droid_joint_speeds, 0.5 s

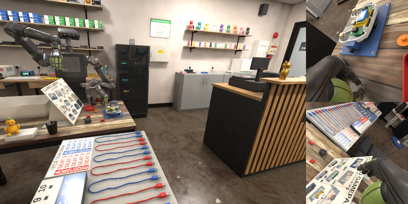R joints 142 24 -114 115 95 -69 87, 424 -45 1106, 0 0 -100, 100 0 0, 96, tips 15 -12 123, 21 106 124, 4 106 125, -13 107 122, -28 104 102. L joints 7 30 -29 124 -6 -105 72, 389 251 761, -1 1 -100, -74 -67 0, 1, tips 15 -36 124, 16 -59 126, 6 -44 67, -9 -40 59, -21 -40 53. Torso joints 380. Base. Camera 1747 138 1244, -86 40 -32, 41 91 4

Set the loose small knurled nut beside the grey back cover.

[0.00, 0.00, 0.00, 0.00, 0.00, 0.00, 0.00, 0.00, 0.000, 0.000, 0.000, 0.000, 0.000, 0.000, 0.000, 0.000, 0.000, 0.000, 0.000, 0.000, 0.000, 0.000, 0.000, 0.01, 0.00, 0.01, 0.01, 0.01, -0.02, -0.01, 1.00, 0.000, 0.000, 0.000, 0.000, 0.000, 0.000, 0.000, -0.002, -0.005, -0.002, -0.004, -0.006, -0.001, -0.003, -0.005, 0.000, 0.000, 0.000, 0.000]
